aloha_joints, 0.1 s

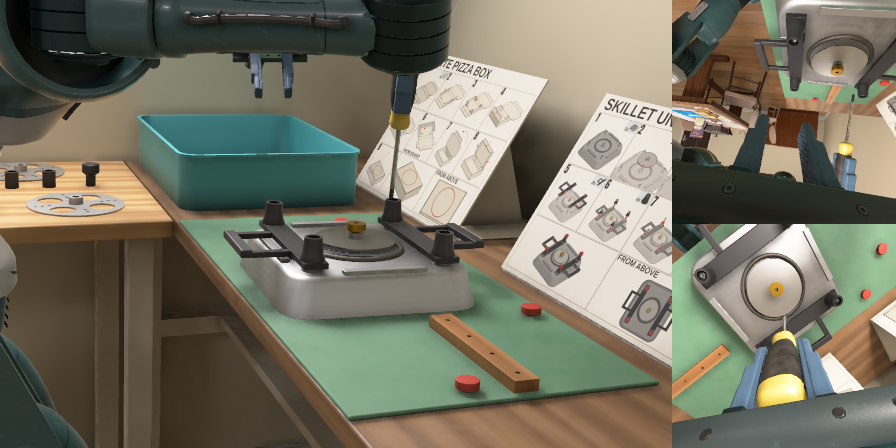R joints 90 37 -73 95 -86 95 90, 493 -128 1067, 8 20 -98, 51 83 21, 29. L joints 81 50 -77 100 -48 73 -70, 417 92 1052, -27 -73 -62, 92 -38 4, 31. Torso joints 401. Base. Camera -233 -1226 1241, 49 84 -25, 87 -49 6
[1.419, 0.877, -1.351, 1.740, -0.843, 1.271, -1.215, 0.28, 1.576, 0.653, -1.280, 1.659, -1.498, 1.650, 1.569, 0.26, 0.401, 0.000, 0.000, 0.000]

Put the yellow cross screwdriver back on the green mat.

[1.393, 0.845, -1.353, 1.747, -0.827, 1.208, -1.158, 0.28, 1.549, 0.677, -1.252, 1.717, -1.499, 1.610, 1.322, 0.00, 0.401, 0.000, 0.000, 0.000]
